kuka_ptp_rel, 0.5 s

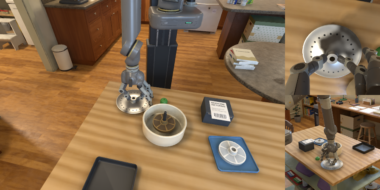R joints 35 50 5 120 -24 12 -94, 428 -218 37, 0 0 -100, 18 98 0, 27, tips 0 -27 175, 30 94 177, 0 23 178, -30 95 177. Torso joints 892. Base. Camera 1043 -203 594, -75 4 -66, 5 100 0

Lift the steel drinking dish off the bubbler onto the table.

PTP_REL {A1 0.36, A2 -1.19, A3 0.40, A4 0.54, A5 -0.19, A6 0.79, A7 -0.28}
GRIP(48.1)
SET_thumb({thumb_x 0.0, thumb_y -20.2, thumb_z 3.4})
SET_index({index_x 0.0, index_y 17.1, index_z -9.1})
SET_middle({middle_x 0.0, middle_y 27.5, middle_z 5.5})
SET_ring({ring_x 0.0, ring_y 17.1, ring_z -9.1})
